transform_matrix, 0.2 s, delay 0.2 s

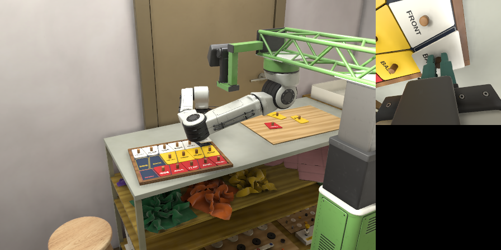R 673 183 51, 0 0 -100, 97 -24 0, 12. Base. Camera -678 875 762, 84 -38 -39, -42 -91 -3
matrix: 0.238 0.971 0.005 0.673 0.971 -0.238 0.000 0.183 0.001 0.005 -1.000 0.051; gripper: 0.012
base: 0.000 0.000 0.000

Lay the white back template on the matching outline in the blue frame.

matrix: 0.241 0.970 0.005 0.673 0.970 -0.241 0.000 0.184 0.001 0.005 -1.000 0.042; gripper: 0.000
